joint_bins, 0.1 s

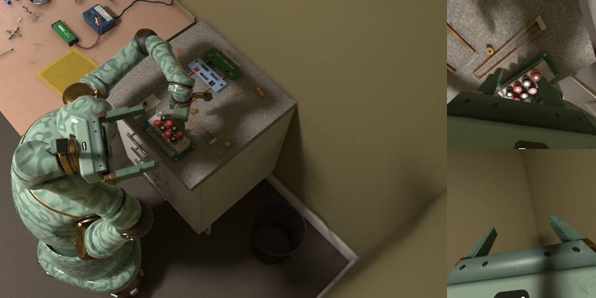R joints 169 11 -18 71 101 -165 -89, 350 -235 745, 99 3 10, 3 -100 -2, 110. L joints 113 43 -72 119 -128 135 8, 476 170 99, 0 0 -100, -35 -94 0, 76. Torso joints 126. Base. Camera 378 -656 1508, 13 43 -89, 98 -22 4

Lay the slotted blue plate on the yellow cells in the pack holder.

128 128 128 128 128 128 128 255 132 139 120 120 129 122 98 187 128 128 128 128
